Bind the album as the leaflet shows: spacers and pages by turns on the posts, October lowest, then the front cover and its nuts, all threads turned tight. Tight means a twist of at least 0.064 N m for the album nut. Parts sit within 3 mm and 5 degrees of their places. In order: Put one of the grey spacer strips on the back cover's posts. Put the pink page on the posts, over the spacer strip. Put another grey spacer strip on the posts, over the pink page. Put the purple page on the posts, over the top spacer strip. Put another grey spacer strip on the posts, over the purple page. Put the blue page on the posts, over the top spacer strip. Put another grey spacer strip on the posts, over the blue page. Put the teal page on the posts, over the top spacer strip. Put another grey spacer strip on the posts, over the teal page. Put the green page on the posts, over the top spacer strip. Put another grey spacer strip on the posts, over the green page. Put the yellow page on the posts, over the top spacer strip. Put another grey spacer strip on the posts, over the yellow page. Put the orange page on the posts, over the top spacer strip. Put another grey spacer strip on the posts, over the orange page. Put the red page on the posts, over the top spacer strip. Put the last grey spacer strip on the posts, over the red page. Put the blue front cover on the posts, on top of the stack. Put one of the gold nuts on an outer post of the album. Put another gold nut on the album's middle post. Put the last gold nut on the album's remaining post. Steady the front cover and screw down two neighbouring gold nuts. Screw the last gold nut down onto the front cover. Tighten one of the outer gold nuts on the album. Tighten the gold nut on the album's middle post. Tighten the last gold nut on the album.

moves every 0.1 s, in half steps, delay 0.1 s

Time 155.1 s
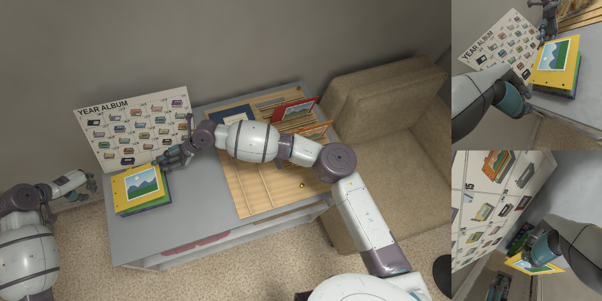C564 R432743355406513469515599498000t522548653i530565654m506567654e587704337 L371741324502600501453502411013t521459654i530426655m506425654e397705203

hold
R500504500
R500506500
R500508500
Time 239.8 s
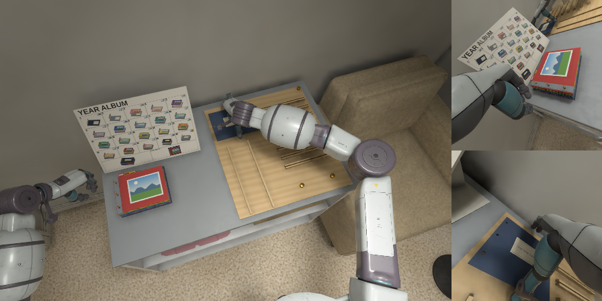C564 R509761417511599506471498596119t521464639i530651639m506652640e611692334 L371741325502600500454501411013t521459653i530425654m506425654e372708195

R500514500
R500510500
hold
hold
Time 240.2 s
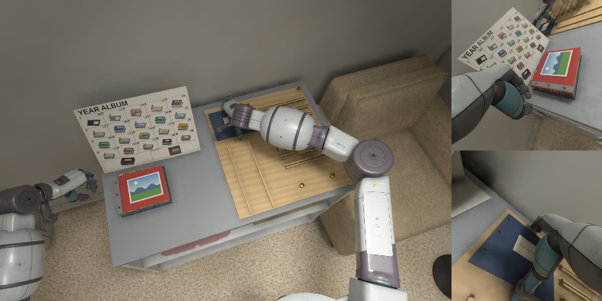C564 R509764417512599506471498596119t521464639i530651639m506652640e611693334 L371741325502600500454501411013t521459653i530425654m506425654e372708195

hold
Rt500502501i500498502m500497502
Rt500506503i500495504m500494504
Ri500495504m500494504
Ri500495504m500495504
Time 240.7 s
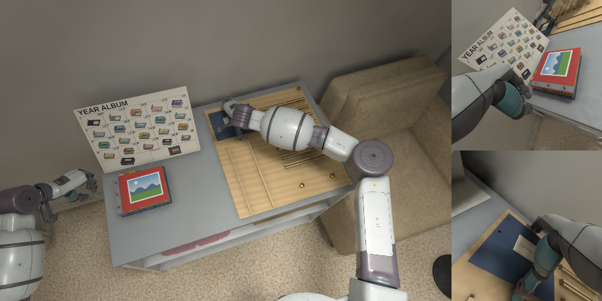C564 R509764417512599506471498596119t521466640i530649641m506649642e611693334 L371741325502600500454501411013t521459653i530425654m506425654e372708195

Rt500497499i500495504m500495504
Rt500495497i500495504m500495504
Rt500495497i500494504m500495504
Ri500494504m500495503
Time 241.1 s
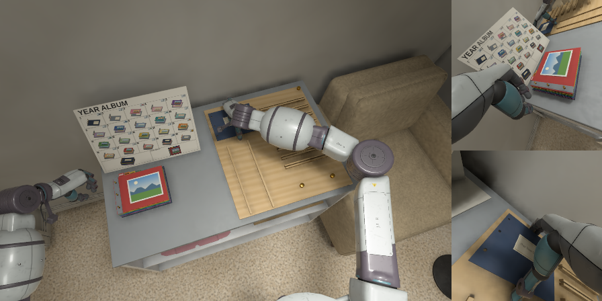C564 R509764417512599506471498596119t521466641i530643646m506642648e611693334 L371741325502600500454501411013t521459653i530425654m506425654e372708195

Ri500498501m500494504
Rm500493504
Rm500493503
Ri500501499m500491503
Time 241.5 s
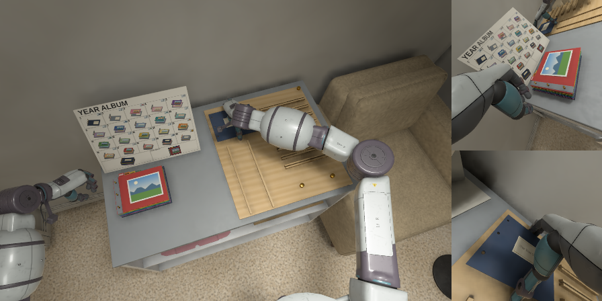C564 R509764418511599507471497596119t521464639i530639648m506639651e611693334 L371741325502600501454501411013t521459653i530425654m506425654e372708195

Rm500491503
hold
Rm500492502
Rm500491501
Rm500496500
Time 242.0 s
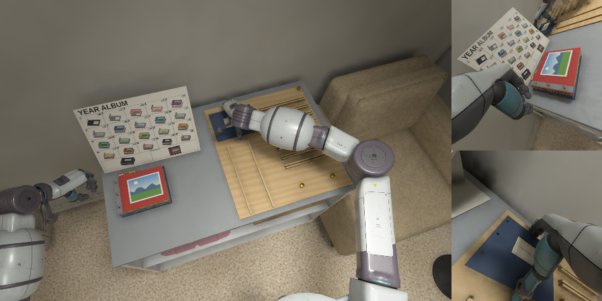C564 R509763418511599508471496595119t521464639i530640647m506635653e611693334 L371741325502600501454501411013t521459653i530425654m506425654e372708195

Rt500503502i500498501m500496501
Rt500504502m500496501
Ri500498501
Ri500498501m501494502
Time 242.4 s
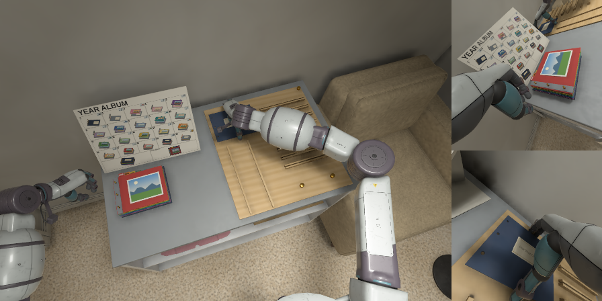C564 R509763417511599507471496596119t522466640i530638648m505635653e611693334 L371741324502600501454501411013t521459653i530425654m506425654e372708195

hold
Ri500498501
R501504503t499500500
R502488501498500499500
R503468497500500500500
R505440491
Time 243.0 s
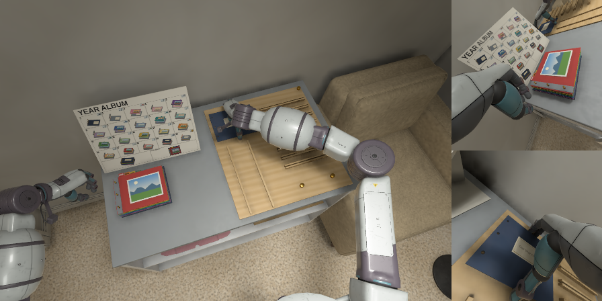C564 R509763417512599507471497596119t522467641i530637649m506635654e611693334 L371741325502600500454501411013t521459653i530425654m506425654e372708195

R511418487e516460491
R516402485e519448488
R516396480e518444485
R507400470499500497500
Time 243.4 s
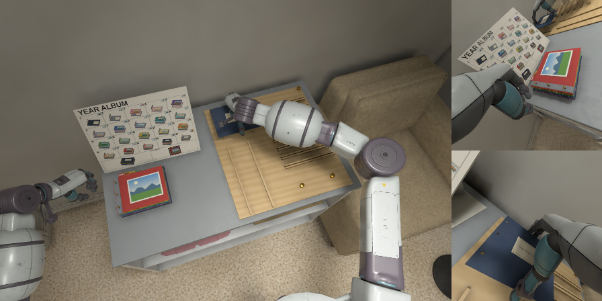C564 R511747415511599508471496596119t522467641i530636649m506635654e615685332 L371741325502600501454501411013t521459653i530425654m506425654e372708195

R492406457
R469430438
R449460424e479466494
R433486416e460468498
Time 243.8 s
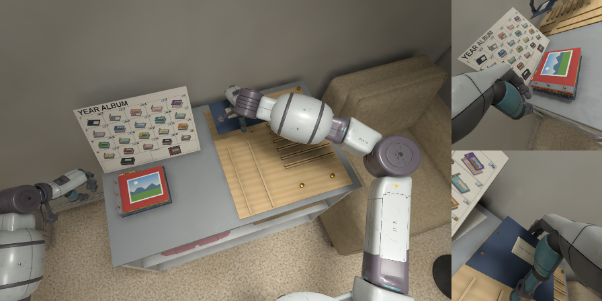C564 R510728406512599508471496596119t522467641i530636649m506635654e617676329 L371741325502600500454501411013t521459653i530425654m506425654e372708195

R426500416e455478501
R426508416e450486503
R428506416498500499500e446484502
R428502416
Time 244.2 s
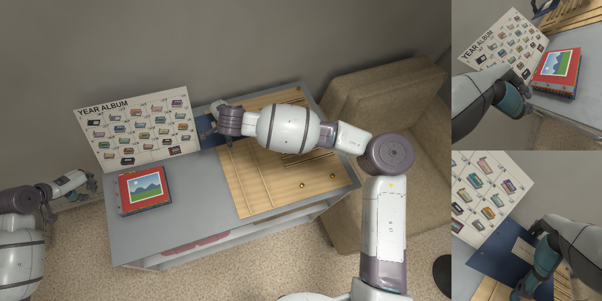C564 R495727388512599508471496596119t522467641i530636649m506635654e608671329 L371741325502600500454501411013t521459653i530425654m506425654e372708195

R428504416
R423506419e432488499
R421508424499500497500e425486496
R415506429e417488493
